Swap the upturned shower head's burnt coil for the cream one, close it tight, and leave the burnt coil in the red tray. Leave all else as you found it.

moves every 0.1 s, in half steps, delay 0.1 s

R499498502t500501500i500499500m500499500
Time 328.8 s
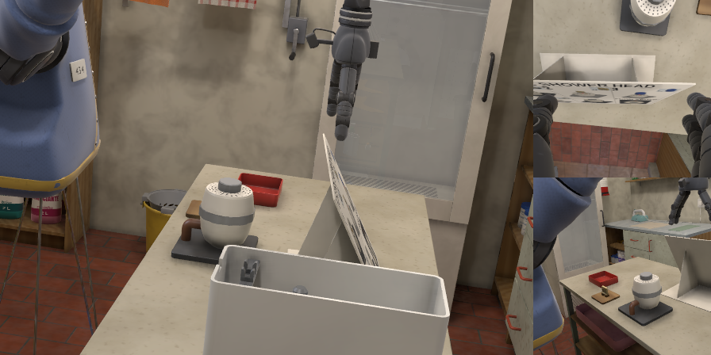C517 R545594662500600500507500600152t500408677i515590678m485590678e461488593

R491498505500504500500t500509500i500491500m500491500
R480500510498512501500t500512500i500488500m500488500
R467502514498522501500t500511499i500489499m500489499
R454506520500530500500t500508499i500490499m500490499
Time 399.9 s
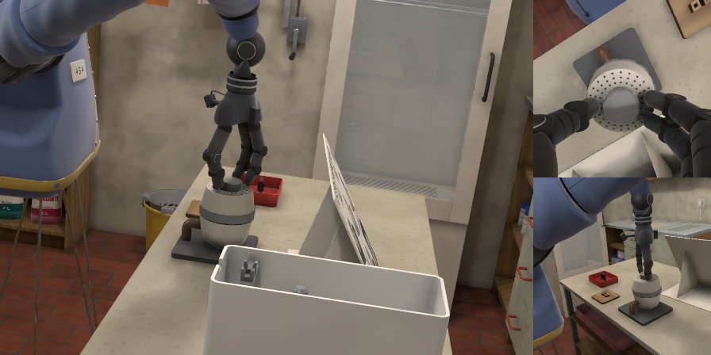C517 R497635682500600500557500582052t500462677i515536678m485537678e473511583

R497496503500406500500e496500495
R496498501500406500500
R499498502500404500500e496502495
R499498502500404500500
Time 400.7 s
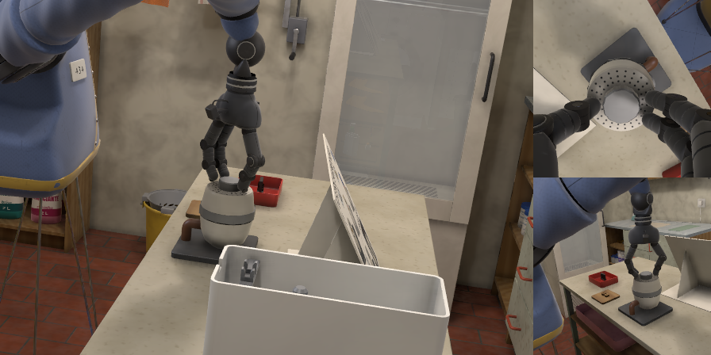C517 R496635682500600500426500567052t500462677i515537678m485537678e473510584

R498496501500404500500e496502495
R496498501500406500500
R499498502500406500500e497502497
R499498502500404500500
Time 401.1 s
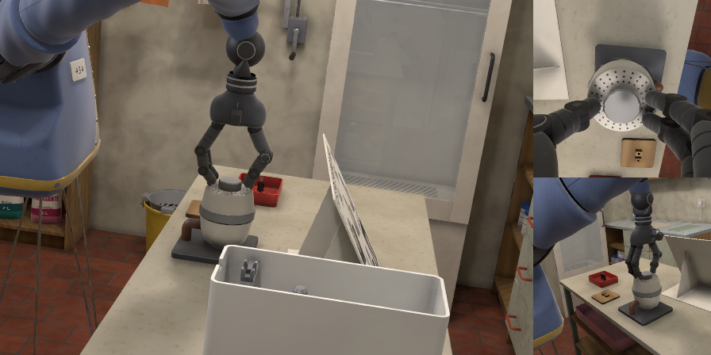C517 R496635682500600500400500501052t500462677i515537678m485537678e473510584

R499498502500404500500e494500495
R498498501500406500500
R498496501500406500500e496502495
R499496502500404500500
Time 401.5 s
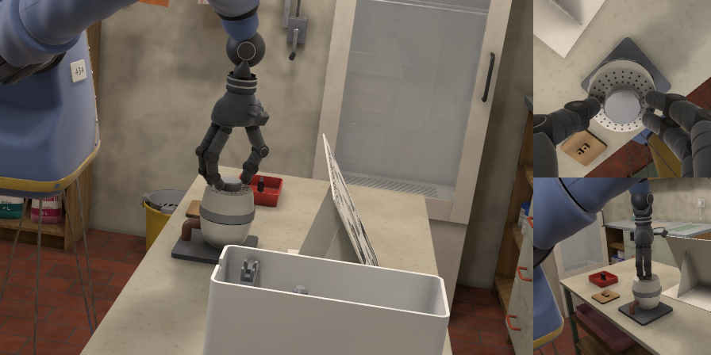C517 R496635682500600500425500434052t500462677i515537678m485537678e472509584

R499498502500404500500e496500495
R499498502500406500500
R499498502500406500500e496502495
R499498502500410500500t500506500i500496501m500495500
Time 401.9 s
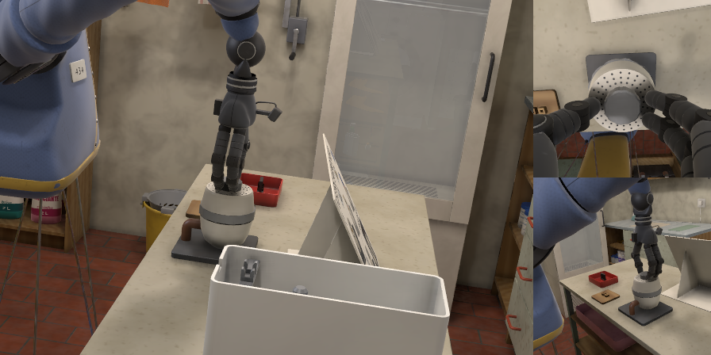C517 R497635682500600500487500401052t500462677i515537678m485537678e472509584

R499498502500426500500
R499498502500448500500t500506500i500495500m500495500e498502492
R498500501500476500500t500501500i500494500m500495500
R496500501500494500500i500494500m500495500
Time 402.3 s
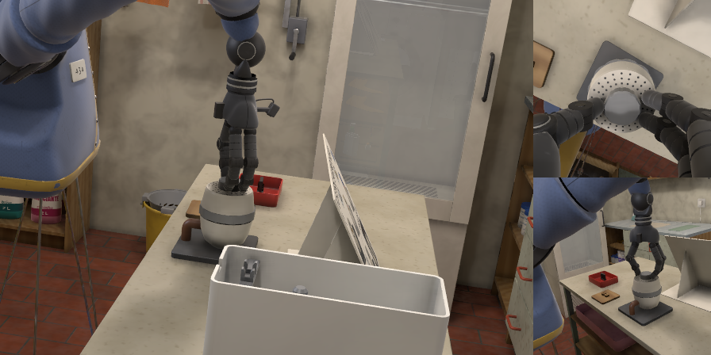C517 R497635682500600500535500406043t500466677i515533678m485532678e472509585

Ri500495500m500499500
Ri500499500
R499498502t500511497i500494498m500493498
Rt500522493i500486495m500484495
R499498502500510500500t500527491i500481494m500480494
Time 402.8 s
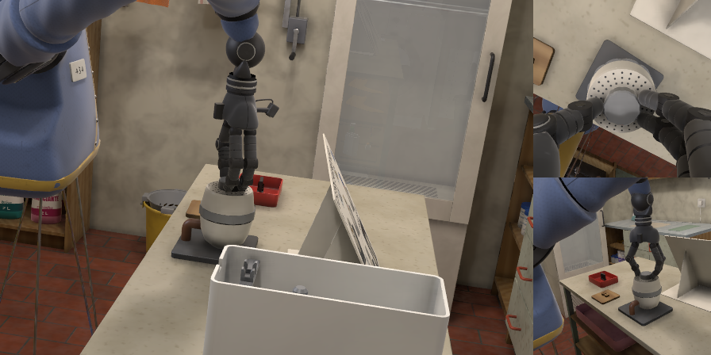C517 R497635682500600500535500407040t500466677i515529678m485530678e472509584

R499498502500530500500t500526491
R498498501499554498500i500481494m500480494e496504495
R498498501499576498500t500526491
R499498502500592500500t500529489i500479493m500478493e498506494
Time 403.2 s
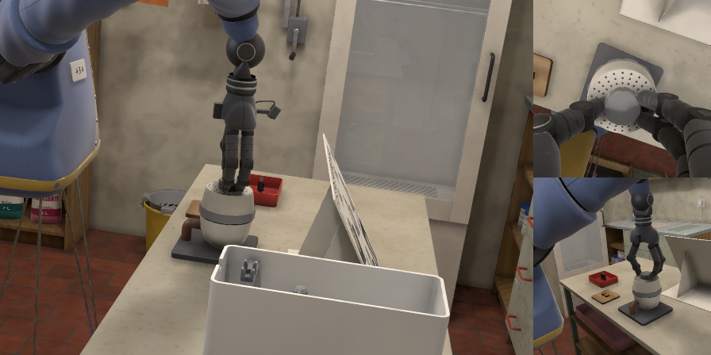C517 R497635682500600500514500401037t500468677i515527678m485529678e472509584

R499498502500596500500
R497498503500596500500e498506494
R497498503500596500500
R497498503499596498500e498506494
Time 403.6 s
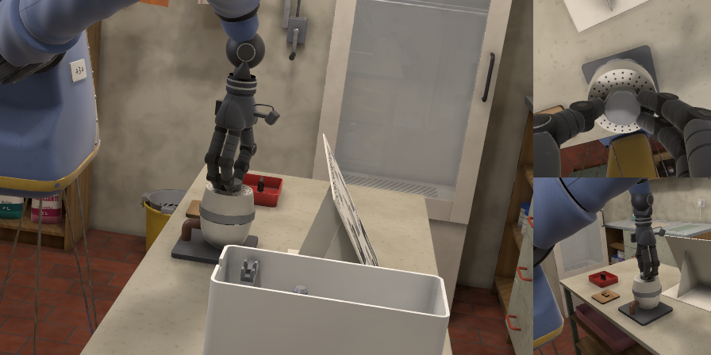C517 R497635682500600500447500415037t500468676i515527678m485529678e472509584

R497498503499596498500
R497498503500596500500e499506496
R497498503500596500500
R497498505500596500500
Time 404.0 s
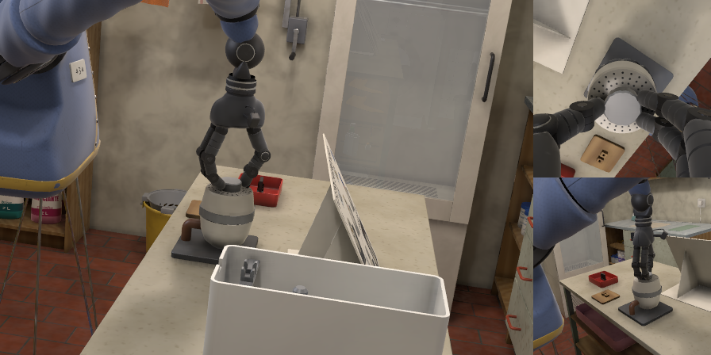C517 R497636681500600500404500472037t500468676i515527678m485528678e473510584

R497498505500596500500e499506496
R497498505500596500500
R497498505498594499500
R499498504499594498500e501506496
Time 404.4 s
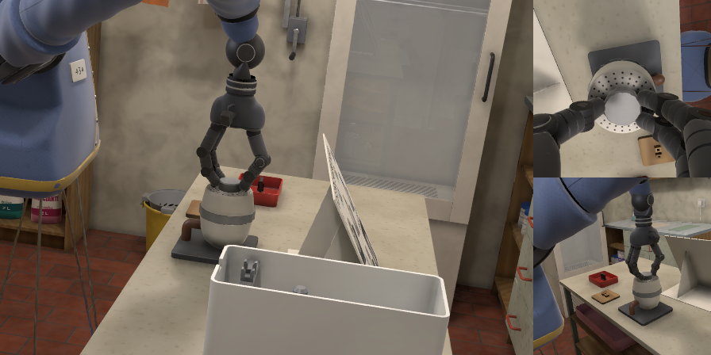C517 R496636681500600500410500543037t500468676i515527678m485528678e473510583

R499498504500596500500
R499498504500596500500e498506494
R500498506499596498500
R500498506499596498500e499506496
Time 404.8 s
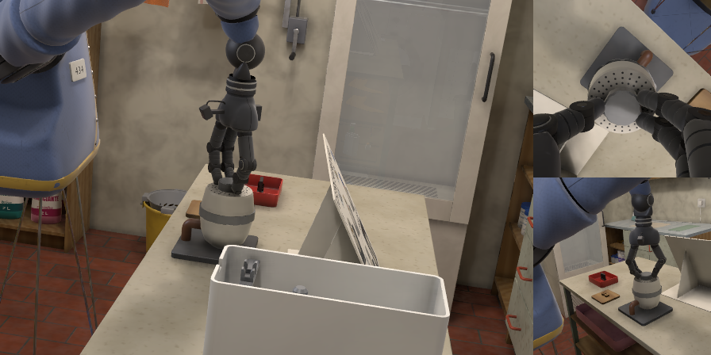C517 R496636681500600500461500592037t500468676i515527678m485528678e473511583

R499498504500588500500
R499498504500576500500
R501496504500562500500e498502499
R501496504500548500500
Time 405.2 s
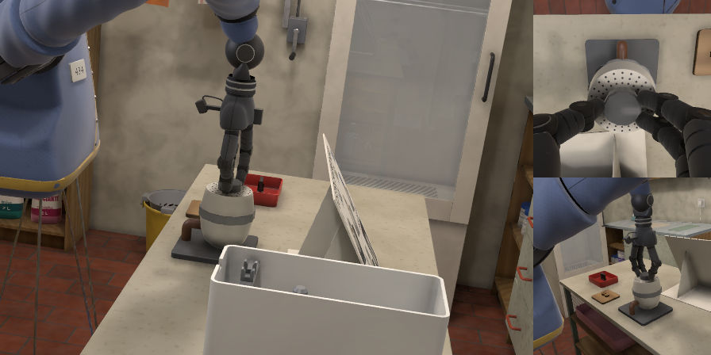C517 R496636682500600500525500597037t500468677i515527678m485528678e473512583

R499496504499526498500
hold
R501496504498502501500
hold
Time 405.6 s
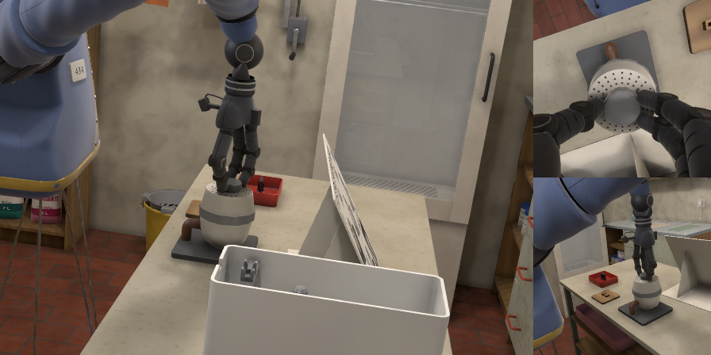C517 R496636682500600500546500589037t500468676i515527678m485528678e473512583

hold
R501496504500516500500
R501498504500532500500
R501498504499536498500
